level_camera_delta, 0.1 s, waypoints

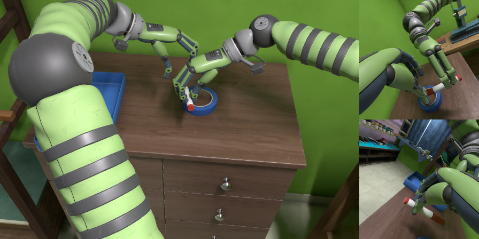R 36 621 653, -33 94 -6, -93 -34 -16, 10, tips 14 29 146, 22 54 143, 6 53 144. L 1 575 716, 35 94 2, -92 34 -19, 54, tips 15 -6 146, 23 -75 144, 6 -75 143. Camera 759, 1 73 68, 100 -1 0

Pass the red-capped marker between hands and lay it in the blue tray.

R500500500500500500490t503533496i498484493m500487494 L502506500500500500499t500499500i500501500m500501501
